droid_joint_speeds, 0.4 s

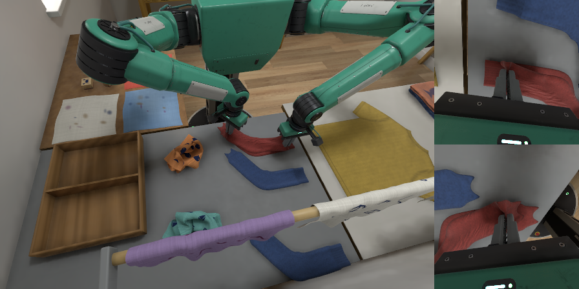R joints 116 24 -127 134 -89 56 -23, 372 -99 44, 0 -1 -100, -83 -56 1, 3. L joints 113 27 -126 117 -81 59 -99, 482 106 45, 0 0 -100, 0 -100 0, 4. Torso joints 531. Base. Camera 826 -283 719, -50 15 -85, 24 97 3

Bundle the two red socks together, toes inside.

[-0.11, -0.13, -0.02, 0.05, -0.19, -0.03, 0.26, 1.00, -0.10, 0.09, 0.00, 0.13, -0.20, 0.00, 0.14, 0.99, 0.001, 0.000, 0.000, 0.000]
